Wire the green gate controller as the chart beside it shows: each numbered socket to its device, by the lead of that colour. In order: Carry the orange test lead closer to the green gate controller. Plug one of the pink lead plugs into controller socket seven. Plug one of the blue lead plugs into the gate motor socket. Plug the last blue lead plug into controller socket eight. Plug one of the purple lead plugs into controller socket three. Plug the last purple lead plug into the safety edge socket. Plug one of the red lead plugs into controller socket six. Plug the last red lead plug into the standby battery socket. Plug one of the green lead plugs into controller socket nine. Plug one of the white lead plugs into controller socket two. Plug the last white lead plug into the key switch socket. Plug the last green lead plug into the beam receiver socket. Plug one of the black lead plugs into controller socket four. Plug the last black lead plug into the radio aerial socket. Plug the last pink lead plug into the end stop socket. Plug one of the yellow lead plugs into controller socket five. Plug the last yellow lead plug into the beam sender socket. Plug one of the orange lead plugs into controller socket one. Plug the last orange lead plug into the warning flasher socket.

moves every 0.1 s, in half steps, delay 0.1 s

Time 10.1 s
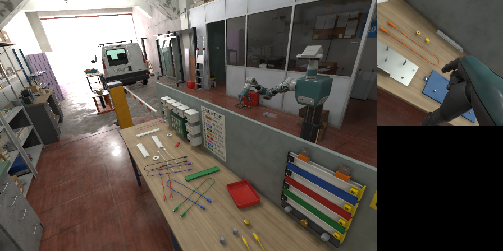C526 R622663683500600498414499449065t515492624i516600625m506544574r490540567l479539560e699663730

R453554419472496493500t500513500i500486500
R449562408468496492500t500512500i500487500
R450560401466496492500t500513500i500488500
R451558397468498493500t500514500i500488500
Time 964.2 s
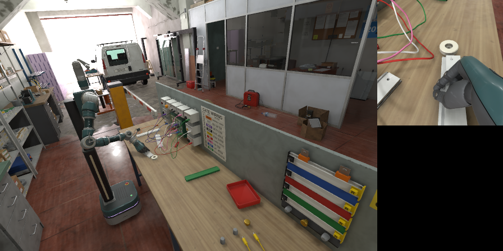C526 R387722599549580534547508412000t515541624i518552626m506544566r490541559l479541553e289663553

Rt501513496i501487495m500500498r500501498
Rt502515495i501485494r500501498
Rt501511496i500489496m500501498r500501498l500501498
Rt501504499i500496499l500500499
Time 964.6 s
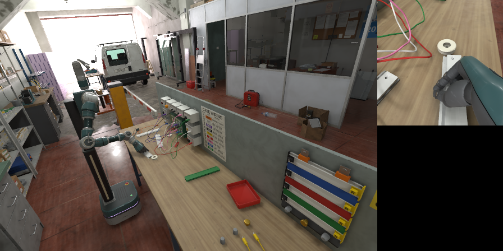C526 R386722599549580534547508412000t514542624i517551626m506545563r490543556l478542551e288663553

R500496502t501503499i501497499m500500501r500500501l501499501
R505482505t502503498m500498504r500499503l501498503
R507464505500502502500t501502498i500498499m500498505r500498504l501499504
R504446501t501502499i500501500m500499506r500498505l500499504e513488483
R502432498t501503499i500500499r500499504l500499503e512480474
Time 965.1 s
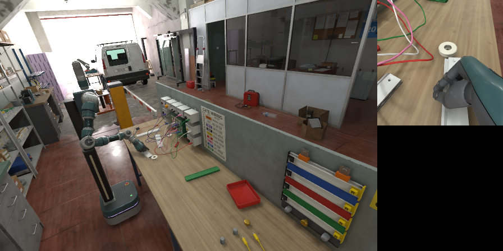C526 R387718600549581533547508412000t514539624i518550625m506544566r490542559l479540553e289663553

R499426494t501504499m500500503e509478472
R497428494l501500501e506480477
R497440496e507484481
R498458498i500501500
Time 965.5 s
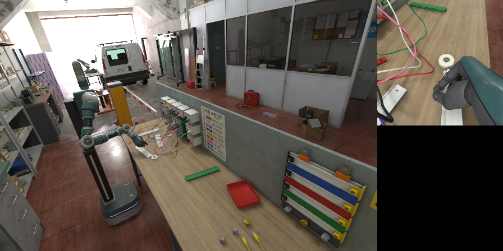C526 R387704598549581533546508412000t514539624i518549625m506544570r490541562l478539556e291659548

R500478500
hold
hold
hold
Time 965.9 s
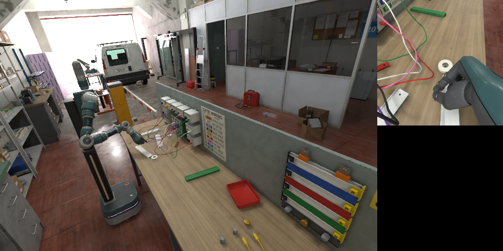C526 R387698598549581533546508412000t514539624i518549625m506544571r490541563l479540557e292658546

hold
Rt500503498
hold
Rt500504498
Rt501505499i500501500m500500499r500500499
Rt501505499l500500499 B500499500
Rm500500498 B500497500
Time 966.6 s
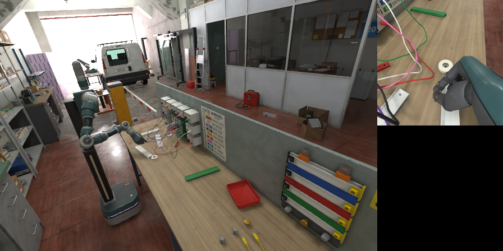C526 R387698598549581533546508412000t514538624i518549625m506544570r490541562l479540557e292658546

Rr500500499 B500495500
Rl500500499 B500492500
B500490500
B500488500
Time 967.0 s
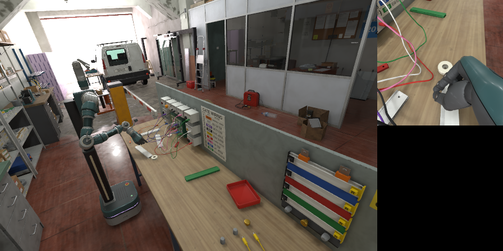C526 R388698596549581533546508412000t514538624i518549625m506544569r490541561l478540555e293658545

B500487500
B500485500
Rt501504498 B500482500
B500480500
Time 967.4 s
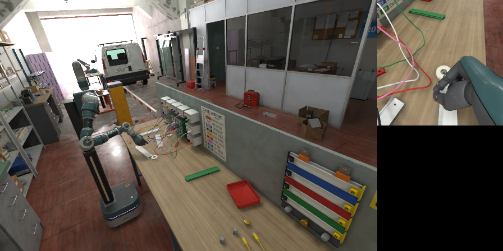C526 R391698591549581533546508412000t514538624i518549625m506544569r490541561l478540555e296658540

Ri501501500 B500478500
B500477500
Ri500502500 B500475500
Ri500502500 B500473500
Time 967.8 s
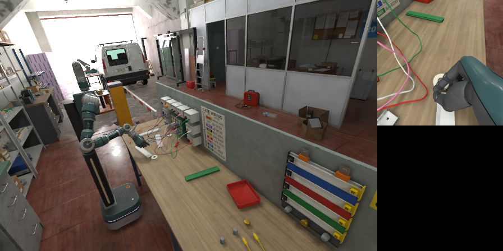C526 R396698583549581533546508412000t514538623i519549625m506544569r490541561l478540555e300658532

Ri500502500 B500471500
Rt500504499i500502500 B500469500
Ri500502500 B500467500
Ri500502500 B500465500
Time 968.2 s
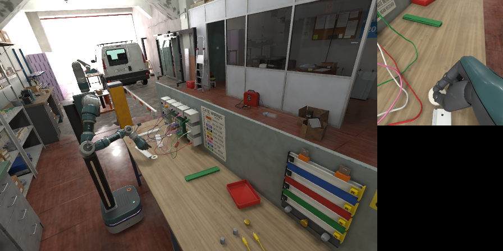C526 R402698572549581533546508412000t514538623i519549625m506544569r490541561l478540555e306658522

Ri500502500 B500464500
Ri500502500 B501463500
Ri500502500 B501461500
Ri500502500 B500459500
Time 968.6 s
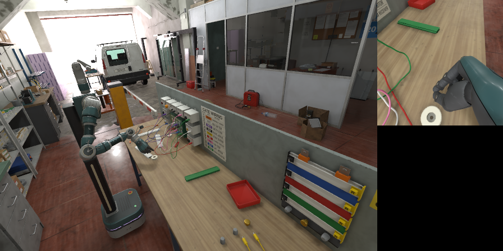C526 R409698559549581533546508412000t514538623i519549625m506544569r490541561l478540555e314658509

Ri500502500 B500458500
Ri500502500 B500457500
Ri500502500 B500455500
Ri500502500 B500454500
